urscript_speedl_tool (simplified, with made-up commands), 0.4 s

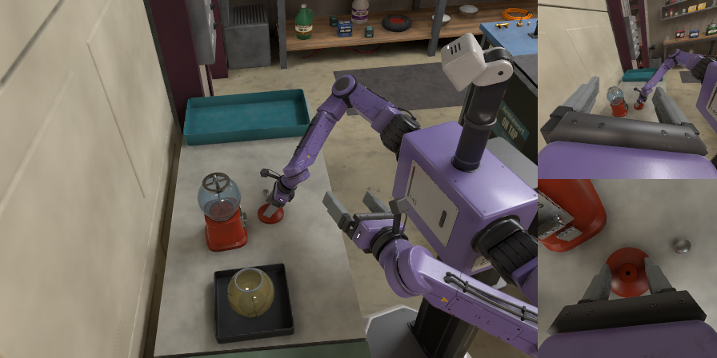R -70 1183 1102, -49 87 7, 13 0 99, 58. L 127 663 629, -39 7 92, 86 38 34, 94. Base. Camera 1222, -4 69 73, 100 6 0

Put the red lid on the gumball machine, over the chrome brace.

right: speedl(in_tool([0.001, -0.001, -0.001, 0.00, 0.00, 0.00]), a=5)
right: rq_move(254)
left: speedl(in_tool([0.000, 0.000, 0.000, 0.00, 0.00, 0.00]), a=5)
left: rq_move(0)
set_base([0.000, 0.000, 0.000])
